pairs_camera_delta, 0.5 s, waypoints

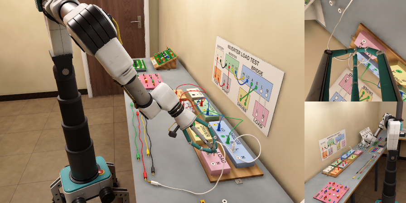R 237 184 898, 68 71 18, -7 -18 98, 11, tips 0 -12 199, 11 5 199, -10 5 199. Base. Camera 703, -2 -88 -47

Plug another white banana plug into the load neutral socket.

position x=+2 y=+27 z=+11 rotation rx=-0.2 ry=-0.3 rz=-0.1 grip=-11 thumb thumb_x=-1 thumb_y=+8 thumb_z=-3 index index_x=-2 index_y=-2 index_z=-1 middle middle_x=+8 middle_y=-8 middle_z=-3 | base forward=+0 left=+0 turn_left=+0.0
